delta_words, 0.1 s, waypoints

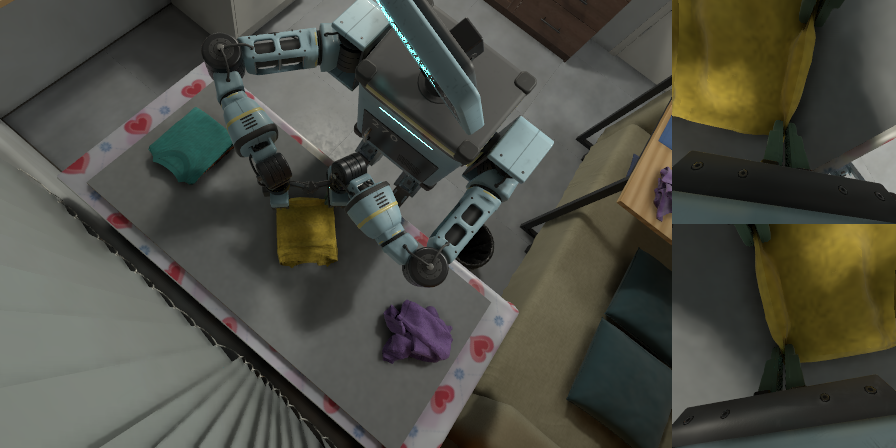R 2 1040 384, 13 99 -1, 8 -2 -100, 6. L 139 1036 393, -12 99 -3, -7 2 100, 5. Base. Camera 1086, 15 95 29, 99 -16 0

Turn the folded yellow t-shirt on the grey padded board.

R left 24 near 8 tipaway 2 ccw 13 tipleft 1 close 6 L left 29 down 1 away 23 tipaway 2 ccw 13 tipleft 1 close 5 B500500500
